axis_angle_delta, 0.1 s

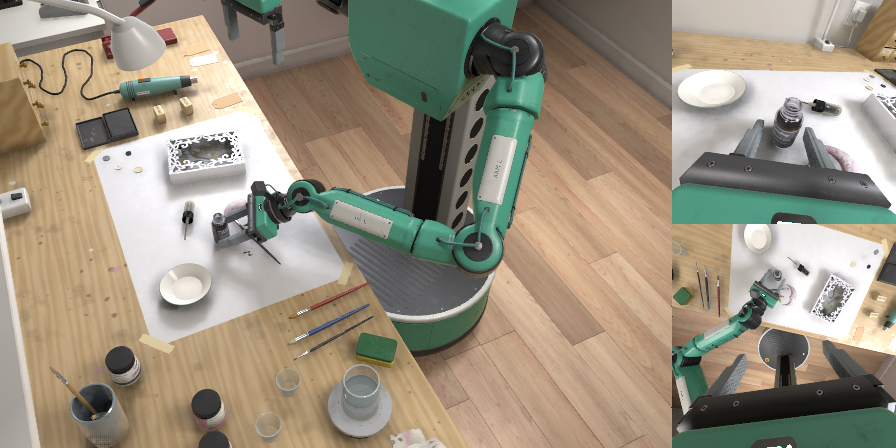R 493 -91 1232, 0 0 -100, 0 -100 0, 110. L 642 -85 832, 65 -61 -46, -68 -73 1, 58. Camera 1183 724 1915, -50 -44 -75, -66 75 0

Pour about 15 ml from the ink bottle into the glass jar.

right position: 0.0 0.0 0.0; rotation: 0.37 -0.92 0.15 0.1
left position: 1.1 -1.0 -0.7; rotation: 0.79 -0.61 0.04 0.5
